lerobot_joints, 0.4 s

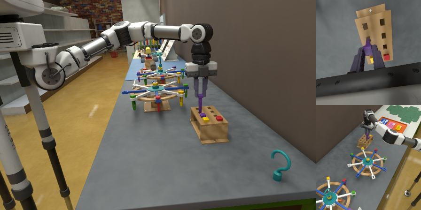R joints -33 110 96 84 69 86 -131, 802 -99 152, 0 0 -100, 99 -15 0, 19. Torso joints 607. Base. Camera 497 -791 402, 18 92 -36, 98 -21 -6
{"j1.pos": -32.9, "j2.pos": 110.3, "j3.pos": 96.4, "j4.pos": 84.4, "j5.pos": 69.2, "j6.pos": 85.8, "j7.pos": -131.3, "grip.pos": 17, "t1.pos": 606.7, "forward.pos": 0.0, "left.pos": 0.0, "turn_left.pos": 0.0}

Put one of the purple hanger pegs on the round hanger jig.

{"j1.pos": -35.8, "j2.pos": 112.1, "j3.pos": 90.1, "j4.pos": 81.9, "j5.pos": 68.4, "j6.pos": 93.1, "j7.pos": -124.9, "grip.pos": 0, "t1.pos": 606.0, "forward.pos": 0.0, "left.pos": 0.0, "turn_left.pos": 0.0}
